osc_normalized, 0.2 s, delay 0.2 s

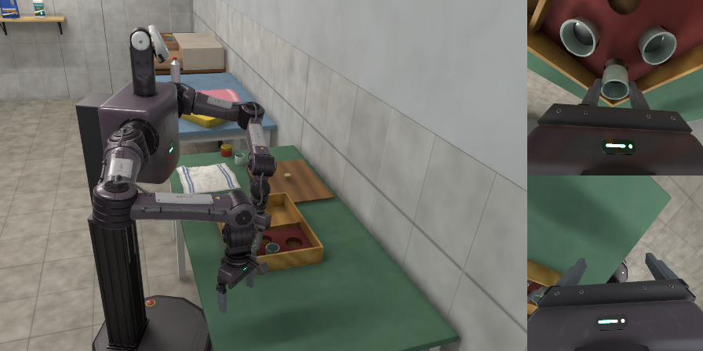R 416 -422 159, 0 0 -100, -50 -86 0, 110. L 416 -96 87, -10 -24 -97, 93 -38 0, 48. Base. Camera 529 -1316 1027, -6 88 -48, 100 9 5

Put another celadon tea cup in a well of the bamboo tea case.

[0.000, 0.000, 0.000, 0.000, 0.000, 0.000, -1.00, -0.004, -0.004, -0.076, 0.003, 0.005, 0.013, -0.10, 0.000, 0.000, 0.000]
